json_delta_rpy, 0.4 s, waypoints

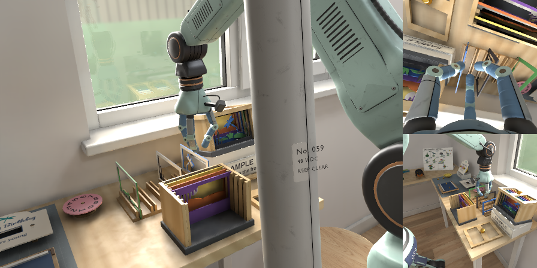R 470 186 153, 0 -3 -100, -8 100 -3, 22, tips 0 -19 147, 16 9 147, -16 10 147. Base. Camera -315 333 461, 92 -19 -33, -22 -97 -6

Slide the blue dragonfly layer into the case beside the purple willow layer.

{"arm": {"position": {"x": 24.2, "y": -3.6, "z": -11.4}, "rotation": {"roll": 0.0, "pitch": -0.8, "yaw": 13.9}, "grip": 0.16, "thumb": {"thumb_x": 0.0, "thumb_y": -0.2, "thumb_z": -0.7}, "index": {"index_x": 0.1, "index_y": 0.1, "index_z": 0.0}, "middle": {"middle_x": 0.2, "middle_y": -0.1, "middle_z": -0.1}}, "base": {"forward": 0.0, "left": 0.4, "turn_left": 0.0}}
